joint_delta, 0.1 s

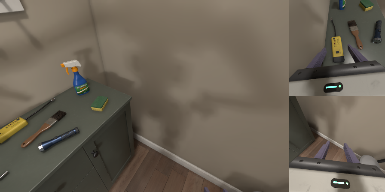R joints -42 37 -20 128 -36 -41 -115, 327 -250 759, 79 0 -62, 0 -100 0, 60. L joints -11 74 20 53 111 -68 -69, 429 695 911, 63 -22 -74, -33 -95 0, 92. Torso joints 387. Base. Head 6 40. Camera 155 8 1366, 76 7 -64, 10 -100 0

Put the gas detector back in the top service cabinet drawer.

L347485686600463480567500
